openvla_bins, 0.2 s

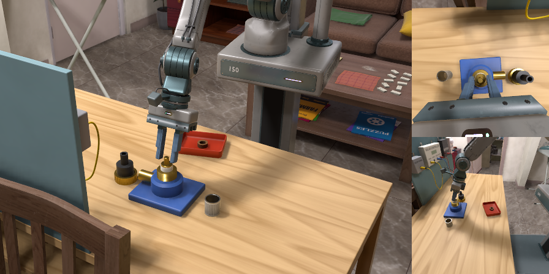R -93 45 1266, -16 96 22, -90 -23 37, 28. Base. Camera 787, 1 -87 -50

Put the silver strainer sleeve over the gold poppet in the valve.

128 118 123 128 128 128 65 128 128 128
